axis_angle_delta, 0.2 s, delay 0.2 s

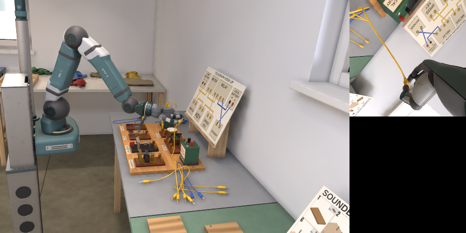R 524 -347 306, 33 -94 -8, 94 33 -5, 1, tips 18 35 107, 18 58 108, 7 45 63. Base. Camera 0 -1443 755, 39 86 -33, 92 -39 7

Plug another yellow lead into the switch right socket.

position: 1.1 0.8 9.9; rotation: -0.29 -0.20 0.94 1.3; gripper: 0.0; thumb: 0.3 1.9 -1.2; index: 0.4 -1.8 -1.2; middle: 0.0 0.0 0.0
base: 0.0 0.0 0.0
